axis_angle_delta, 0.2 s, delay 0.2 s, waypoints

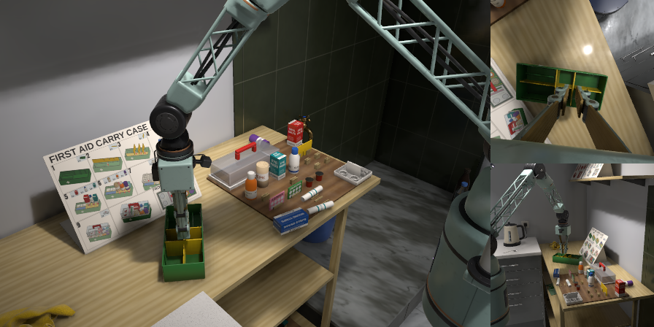R 633 541 104, 0 0 -100, -81 59 0, 18. Camera -123 1015 847, 62 -58 -52, -69 -73 0

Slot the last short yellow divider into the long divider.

position: 0.5 -3.0 3.7; rotation: -0.37 0.53 -0.77 0.4; gripper: 2.7
